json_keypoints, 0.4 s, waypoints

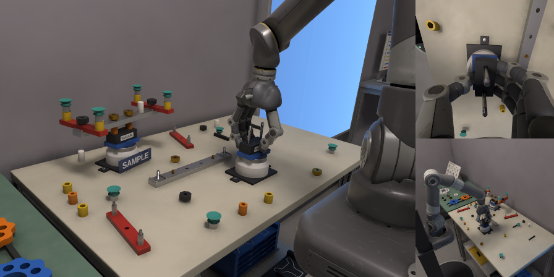R 448 -111 98, 4 0 -100, 100 0 4, 35, tips 0 -30 175, 30 28 178, 0 28 178, -30 28 178. Base. Camera -74 634 428, 64 -68 -34, -71 -70 6
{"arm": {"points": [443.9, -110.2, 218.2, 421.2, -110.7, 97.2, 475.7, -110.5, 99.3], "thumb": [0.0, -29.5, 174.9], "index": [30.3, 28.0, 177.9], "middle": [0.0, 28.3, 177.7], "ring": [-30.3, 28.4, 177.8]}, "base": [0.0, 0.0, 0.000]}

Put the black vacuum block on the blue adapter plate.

{"arm": {"points": [443.1, -111.3, 218.2, 417.0, -110.8, 97.2, 478.0, -110.6, 99.4], "thumb": [0.0, -33.6, 175.3], "index": [30.3, 32.2, 178.2], "middle": [0.0, 32.4, 178.0], "ring": [-30.3, 32.4, 178.0]}}
